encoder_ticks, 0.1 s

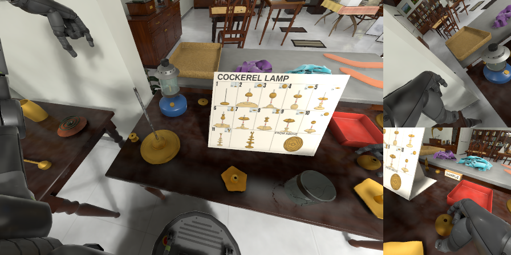R joints 83 74 -88 44 146 -72 -49, 488 -565 24, -13 49 -86, 97 26 0, 47, tips 15 4 124, 15 89 126, 6 44 74, -10 41 66, -21 39 59. L joints 101 56 -35 72 63 -104 2, 559 479 344, 0 0 -100, -100 0 0, 44, tips 15 -6 125, 15 -88 126, 6 -44 74, -10 -40 66, -22 -39 60. Torso joints 164. Base. Camera 171 17 496, 60 16 -78, 21 -98 -4
2990,2886,1050,2548,3708,1225,1487,47,15,4,124,15,89,126,6,44,74,-10,41,66,-21,39,59,3198,2689,1652,2866,2769,862,2076,44,15,-6,125,15,-88,126,6,-44,74,-10,-40,66,-22,-39,60,164,0,0,2048

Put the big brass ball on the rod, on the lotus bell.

2986,2884,1051,2547,3710,1227,1485,47,15,5,124,15,90,125,6,44,75,-10,41,66,-22,39,59,3198,2689,1652,2866,2769,862,2076,45,15,-6,125,15,-88,126,6,-44,74,-10,-41,65,-21,-39,60,164,0,0,2048
